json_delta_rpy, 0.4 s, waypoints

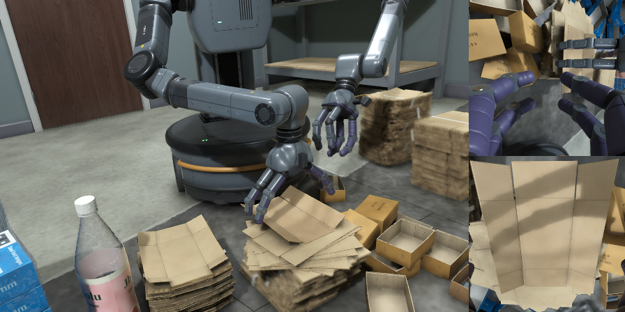R 623 -23 191, 0 0 -100, -27 96 0, 151, tips 22 -114 156, 22 116 159, -22 115 159, -22 -115 159. L 495 158 275, 43 -47 -77, 22 -78 59, 35, tips 22 27 175, 22 -27 176, -22 -27 176, -22 27 176. Camera 1359 -318 636, -91 20 -35, 24 97 -9

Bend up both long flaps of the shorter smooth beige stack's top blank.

{"right": {"position": {"x": -2.3, "y": 8.5, "z": -15.1}, "rotation": {"roll": 0.1, "pitch": 0.0, "yaw": 0.0}, "thumb": {"thumb_x": 0.0, "thumb_y": 0.2, "thumb_z": -0.3}, "index": {"index_x": 0.0, "index_y": 0.0, "index_z": -0.6}, "middle": {"middle_x": 0.0, "middle_y": 1.1, "middle_z": -0.9}, "ring": {"ring_x": 0.0, "ring_y": -1.1, "ring_z": -0.9}}, "left": {"position": {"x": -10.0, "y": 14.4, "z": 6.9}, "rotation": {"roll": 0.0, "pitch": 0.4, "yaw": -0.3}, "thumb": {"thumb_x": 0.0, "thumb_y": -0.7, "thumb_z": 0.3}, "index": {"index_x": 0.0, "index_y": 0.1, "index_z": 0.2}, "middle": {"middle_x": 0.0, "middle_y": 0.3, "middle_z": 0.1}, "ring": {"ring_x": 0.0, "ring_y": 0.1, "ring_z": -0.1}}}
